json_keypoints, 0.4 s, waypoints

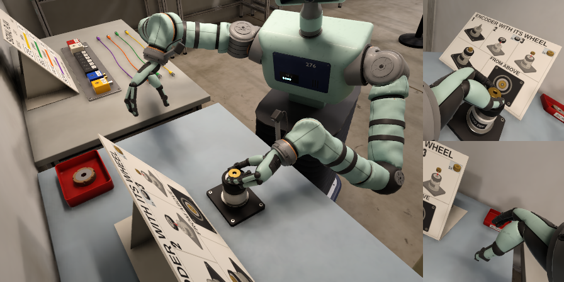R 599 -233 177, 21 35 -91, 87 -50 1, 70, tips 13 -2 105, 18 81 106, 4 81 106. L 633 30 97, 39 -85 -34, -91 -42 0, 8, tips 13 -24 105, 13 -52 105, 5 -37 61. Base. Camera 1042 286 619, -61 -45 -65, -55 83 -6
{"right": {"points": [573.6, -275.6, 286.0, 559.8, -210.9, 176.2, 638.1, -255.5, 177.1], "thumb": [13.1, -2.1, 104.8], "index": [18.1, 80.5, 106.0], "middle": [3.6, 80.7, 105.5]}, "left": {"points": [585.8, 131.9, 137.7, 620.4, 23.8, 96.5, 645.8, 35.5, 96.5], "thumb": [13.1, -23.9, 104.8], "index": [12.8, -52.2, 105.5], "middle": [5.4, -36.7, 61.0]}, "base": [0.0, 0.0, 0.000]}

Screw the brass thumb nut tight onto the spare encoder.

{"right": {"points": [573.8, -276.8, 285.7, 560.0, -212.0, 175.9, 638.3, -256.6, 176.7], "thumb": [13.2, -2.0, 104.9], "index": [18.1, 80.7, 105.9], "middle": [3.6, 80.9, 105.5]}, "left": {"points": [599.1, 135.2, 137.2, 622.3, 24.4, 96.2, 641.4, 30.2, 96.2], "thumb": [21.3, -72.7, 68.5], "index": [24.2, -9.0, 69.2], "middle": [5.4, -38.3, 56.1]}}
